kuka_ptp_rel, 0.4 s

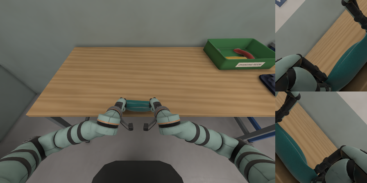R joints 33 34 -52 131 25 -104 94, 430 -75 53, 31 5 -95, 94 14 32, 2, tips 12 28 105, 20 42 106, 4 43 107. L joints 35 35 -54 131 26 -106 98, 431 72 51, 32 -4 -95, -94 13 -32, 0, tips 13 -32 105, 19 -43 106, 4 -44 105. Torso joints 224. Base. Head 0 43. Camera 152 0 540, 62 0 -78, 0 -100 0

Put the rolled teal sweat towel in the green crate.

R: PTP_REL {A1 3.40, A2 -3.01, A3 6.87, A4 -1.26, A5 14.57, A6 -8.34, A7 -1.56}
R: GRIP(0.0)
R: SET_index({index_x -0.4, index_y -1.1, index_z -0.2})
L: PTP_REL {A1 3.10, A2 -2.92, A3 6.53, A4 -0.91, A5 14.17, A6 -8.45, A7 -1.01}
